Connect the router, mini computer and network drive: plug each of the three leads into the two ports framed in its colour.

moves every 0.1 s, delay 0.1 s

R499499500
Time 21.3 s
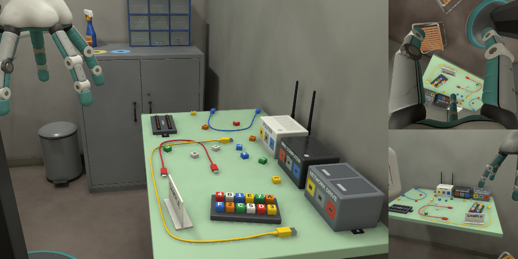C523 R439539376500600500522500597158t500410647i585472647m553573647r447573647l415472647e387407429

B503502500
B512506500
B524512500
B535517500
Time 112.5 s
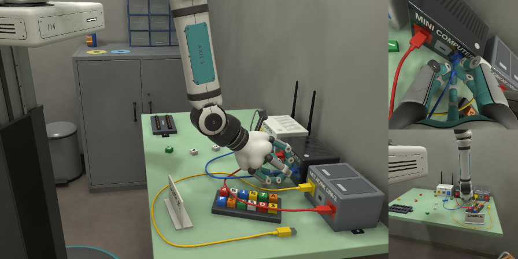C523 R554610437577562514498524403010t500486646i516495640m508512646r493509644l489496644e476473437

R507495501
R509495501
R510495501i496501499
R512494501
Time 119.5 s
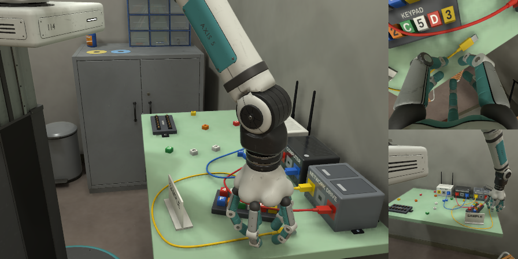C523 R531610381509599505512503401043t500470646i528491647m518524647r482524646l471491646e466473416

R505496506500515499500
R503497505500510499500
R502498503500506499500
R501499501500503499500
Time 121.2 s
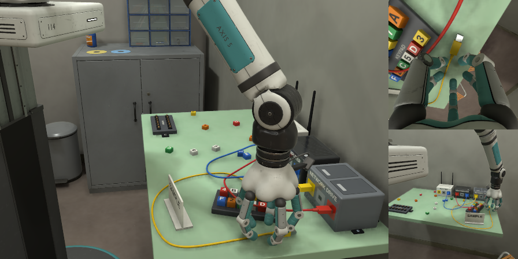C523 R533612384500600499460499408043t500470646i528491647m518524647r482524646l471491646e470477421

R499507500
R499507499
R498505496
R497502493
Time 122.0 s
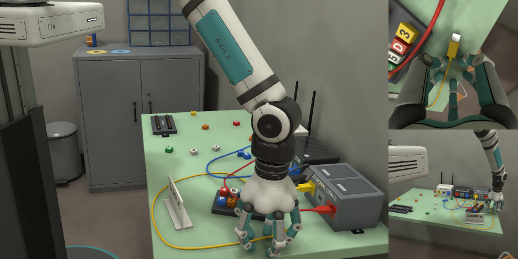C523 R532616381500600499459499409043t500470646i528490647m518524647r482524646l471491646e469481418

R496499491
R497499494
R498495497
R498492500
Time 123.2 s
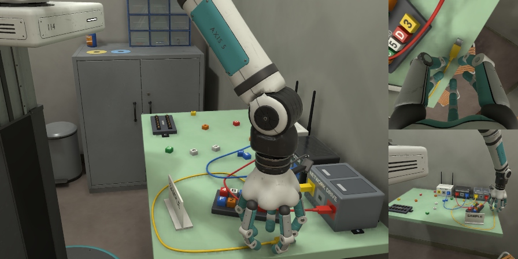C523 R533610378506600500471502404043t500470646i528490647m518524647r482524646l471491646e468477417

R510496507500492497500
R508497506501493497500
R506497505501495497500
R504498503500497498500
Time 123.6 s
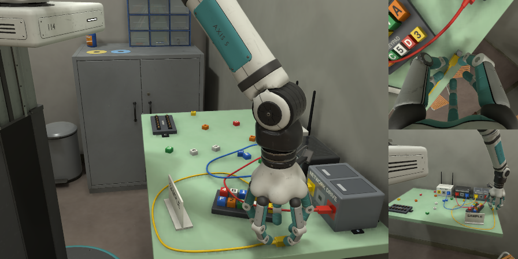C523 R538609381510599502483504402043t500470646i528490647m518524647r482524646l471491646e468476418

hold
hold
hold
R498501500500499500500
R498504501
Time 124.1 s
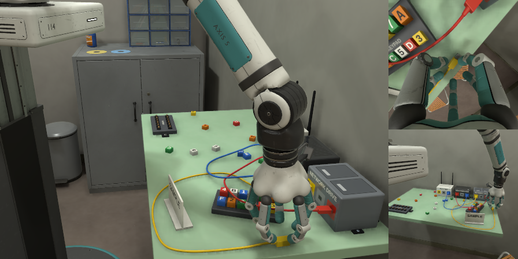C523 R540609382512599502486504401043t500470646i528490647m518524647r482524646l471491646e469476419

R498509501500498500500
R498511501500497500500
R498511501500497500500
R498508501500497500500
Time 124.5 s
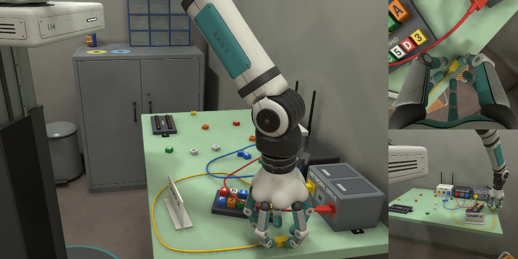C523 R539613382512599503489504401043t500470646i528490647m518524647r482524646l471491646e469479418

R499505500
R499503500500499500500t500501500m499499500
R498503501500499500500t500505500m497496500r503497500l504501500
Rt500508500m495493500r505494500l507502500
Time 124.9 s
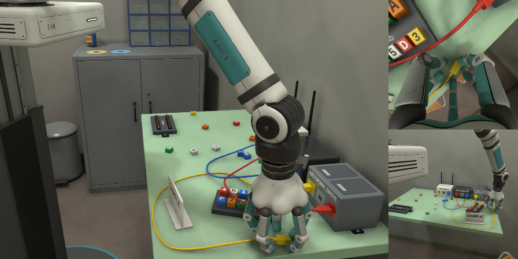C523 R539615382512599503492504400043t500471646i528490646m517524647r482524646l471491646e469481418

R497502501501500499500t500510500m494491500r506491500l510503500
Rt500511500m493491500r507491500l511504500
R497502500500500499500t500505500m496495499r503496500l507502500
R498502500500500499500t500504500m497496499r503496500l505502500
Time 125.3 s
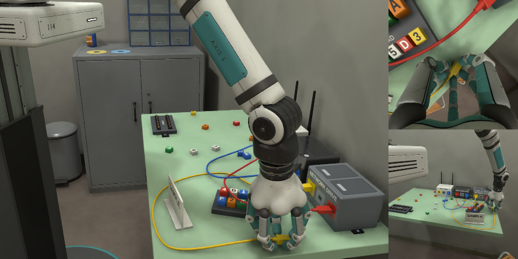C523 R539615382514599504492505400023t500481647i529491646m512516647r488517647l480493647e469481418

Rt500501499i498501499r501498499l502501499
R497502501501500499500t500505497i492503497m495493496r504494496l507502496
Rt500505497i491503497m495493495r505494495l507502495
R497502500500500499500t500506497i490503496m494492494r505493495l508503495
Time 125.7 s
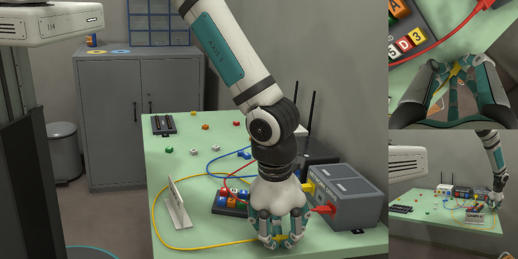C523 R539615382516599504493505400015t500485646i528491646m509513646r491513646l485495646e468480417

R497502500500500498500t500507497i489504497m494491495r505493496l508503496
R497501500501500498500i488504496m493490494r506492495l509504495
Rt500508496i488504495m493489493r506491494l510504494
Rt500509495i487505494m492488492r507490493l511504493
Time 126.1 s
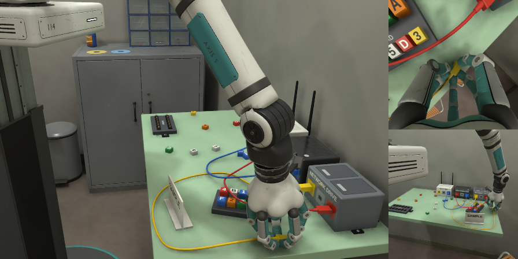C523 R539615382519598505493506400012t500486646i526491645m508512646r492512645l486495645e468480416

R498502501i488504495r507489493l512504493
Rt500510494i487504494m490487490r508488492l513505492
Rt500511494i486504494m490486490l514505492
hold
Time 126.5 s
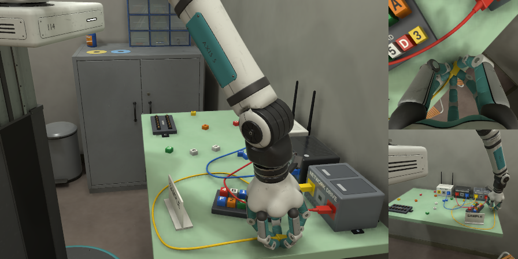C523 R539615382520598505493507400012t500486646i524492644m508511646r492511645l487495645e468479416

hold
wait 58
R498500501
R498497501
R497490502499501500500
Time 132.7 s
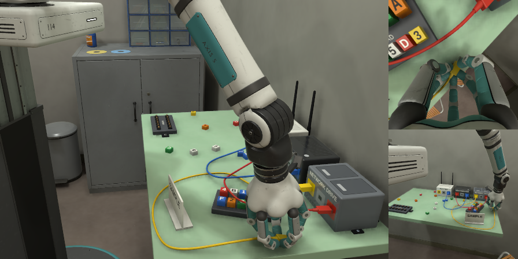C523 R539615382520598505493507400011t500486646i524493645m508511646r492511644l487495645e468479416

R494482503499503500500t500509495i488503495m491488492r507490494l511504494
R489475506499504500500t500507496i490502496m493490493r505492495l509503495
R483472510499504501500
R477469514499505501500
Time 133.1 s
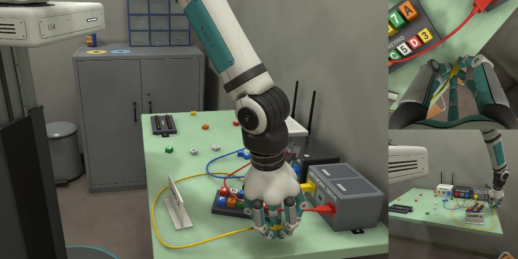C523 R537609383520598503490505401012t500486646i524493645m508511646r493512645l487495645e467471417

R473468516499506501500t500509495i489503495m492489492r506491494l510504494
R470467517499507501500t500508496i490503496m492490493r505492495l509504495
R468468518498506500500t500509495i489504495m491489492r506490494l511504494
R468468520498505500500i489503495m492489492r506491494l510504494
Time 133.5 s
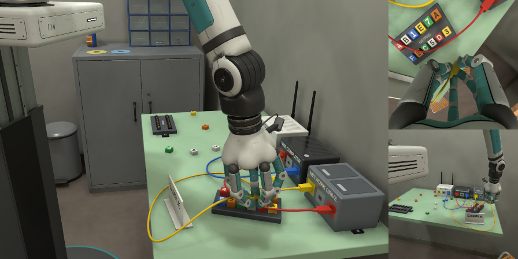C523 R526595390519598500481504402012t500486646i524492645m509511646r493511645l487495645e462451421

R469469521498505500500t500508496i490503496m492490493r505492495l509504495
R471469523498505499500t500509495i489504495m491489492r506490494l511504494
R472469525498504498500t500511494i487504493m490487490r507489492l512505492
R473469526498503498500t500512493i485505492m489486489r508487491l514505491
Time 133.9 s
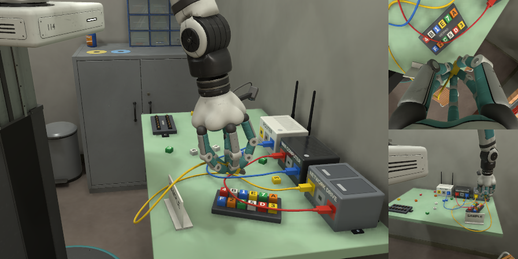C523 R512582399520598495473500404012t500486646i524492645m509511646r493511645l487495645e454433429

R474470528498503497500t500511494i487504493m490487490r507489492l512505492
R476472531498502496500t500512493i485505492m489486489r508488491l514505491
R479474533498500496500t500510495i488504494m491488491r506490493l511504493
R484476536498498496500t500508496i490503495m493490493r505492495l509503495
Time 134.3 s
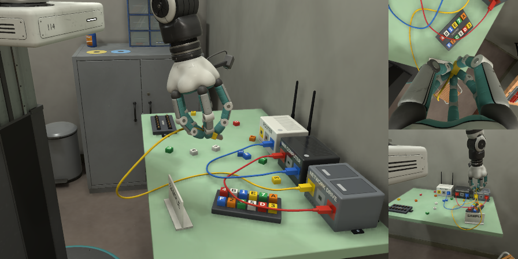C523 R501569411525596490469499405011t500486646i524492645m508511646r493511644l488495644e443418439

R488479538498497495500
R493484541498496494500m492490493
R498489543499495495500
R505495544500494495500
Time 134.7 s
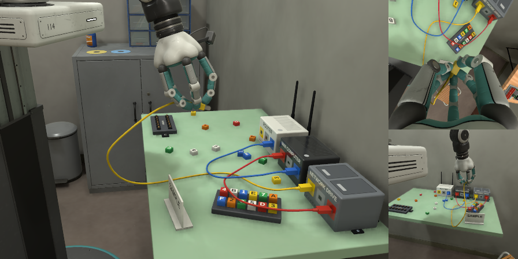C523 R496560427533594488473497404012t500486646i524492645m509511646r493511644l487495645e433410450

R511500544500493495500
R515505543501493495500t500509495i489503495m492489492r506491494l510504494
R517510542501493495500t500510494i487504494m491488491r507489493l512504493
R520514540501494496500t500511494i486504493m490486490r508488492l513505492
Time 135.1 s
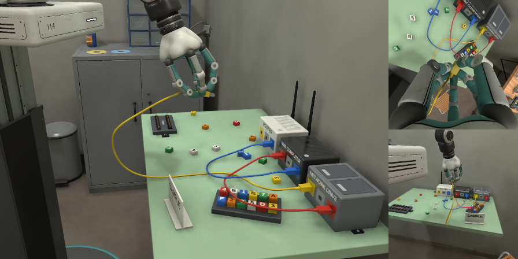C523 R500560446540591491482498402012t500486646i524492645m509511646r493511644l487495645e435410458

R521518537502495496500t500512493i485505492m489486489l514505491
R521521534502495495500
R521524533503496495500
R522526531503497495500
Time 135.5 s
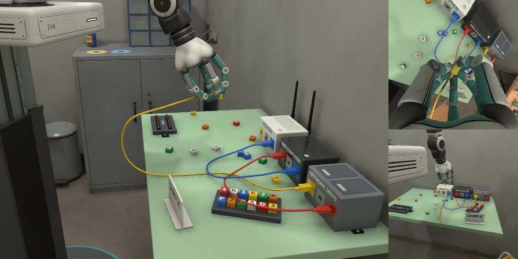C523 R510568463547588496490501400011t500486646i524492645m508511646r493511644l488495644e446417465

R522527530503497495500
R521528528503498495500
R520530528503499495500
R519531527504499495500
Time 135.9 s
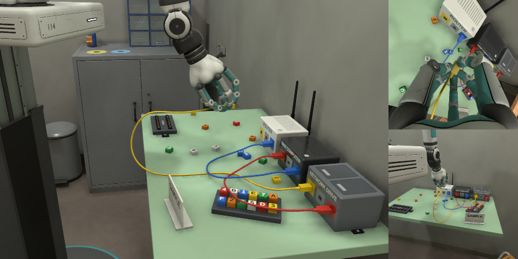C523 R520580477552585501494505400011t500486646i524492645m508511646r493511644l488495644e459429472

R518532526504499495500
R518533525505499494500
R517534524505500494500
R516532521505501494500
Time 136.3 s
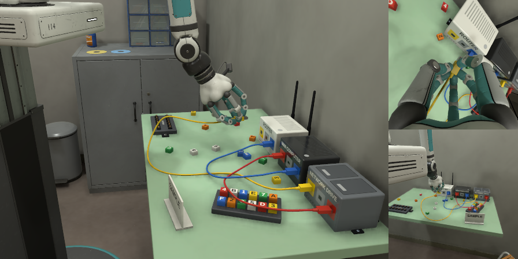C523 R529595489559581507496511401011t500486646i524492645m508511646r493511644l488495644e469445480

R515528517505501493500
R512521512505501494500
R509515508504501495500
R507509504503501497500t500510495i487504494m491488492r506490494l511504494
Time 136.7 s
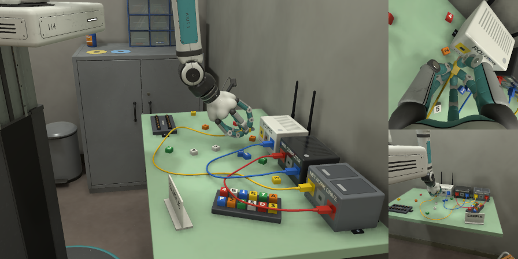C523 R536607497565575511495519402011t500486646i524492645m508511646r493511644l488495644e475460485

R504505501502501498500t500508496i490503495m492490493r505492495l509503495
R501501500
R500499500500500499500
hold
